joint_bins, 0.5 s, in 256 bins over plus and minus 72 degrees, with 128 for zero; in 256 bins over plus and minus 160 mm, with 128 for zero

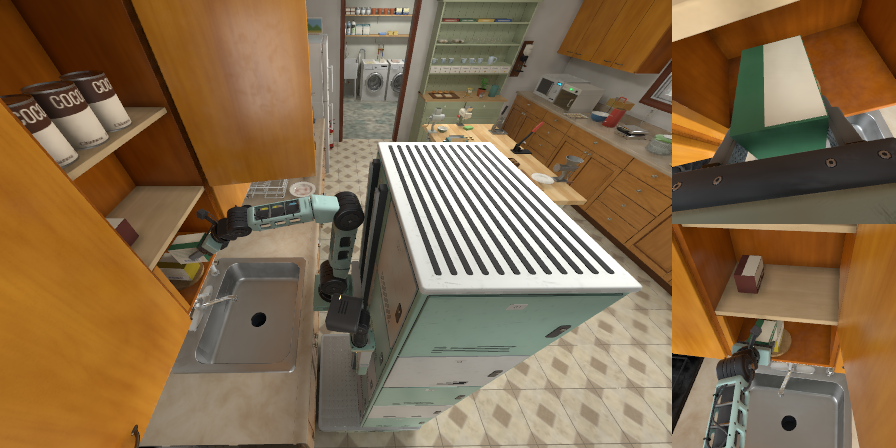R joints -2 -12 8 107 -17 33 24, 690 -68 161, 81 -4 -59, -5 -100 0, 69. Torso joints 755. Camera 219 496 809, -1 -73 -69, -100 1 0

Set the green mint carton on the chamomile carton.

151 146 149 126 82 100 172 149 128
